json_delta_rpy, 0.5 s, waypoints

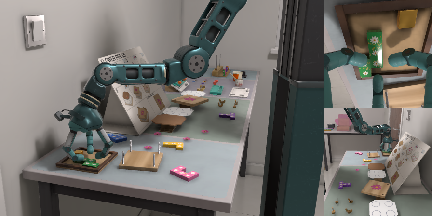R 534 179 22, -6 0 -100, -79 -62 4, 37, tips 0 -27 136, 23 13 136, -23 13 137. Base. Camera 342 1133 449, -1 -96 -28, -100 1 1

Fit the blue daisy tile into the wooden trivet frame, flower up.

{"arm": {"position": {"x": 21.0, "y": -30.3, "z": 52.1}, "rotation": {"roll": 1.7, "pitch": -13.5, "yaw": 6.1}, "thumb": {"thumb_x": 0.0, "thumb_y": 0.1, "thumb_z": 0.0}, "index": {"index_x": -0.3, "index_y": -0.2, "index_z": -0.1}, "middle": {"middle_x": 0.5, "middle_y": -0.2, "middle_z": -0.7}}}
